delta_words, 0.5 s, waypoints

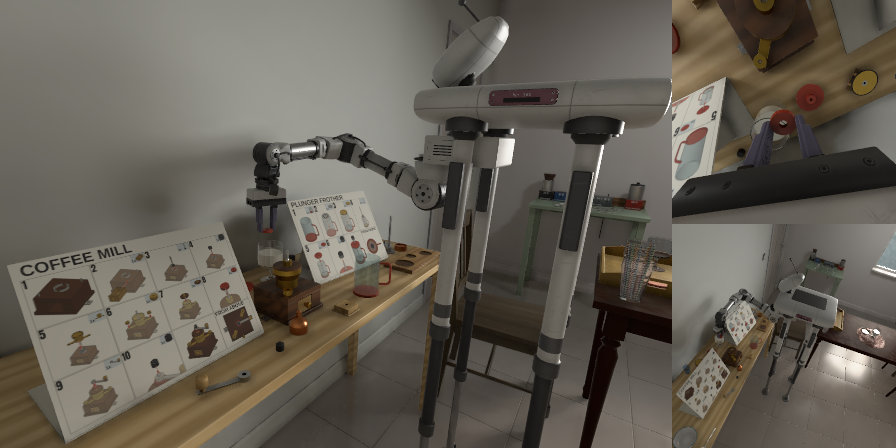R -207 283 1067, -3 100 3, -79 -1 -61, 32. Base. Camera 490, 1 24 97, 100 -3 0

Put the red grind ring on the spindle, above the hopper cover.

R right 76 up 5 near 113 ccw 1 close 32 B500500500
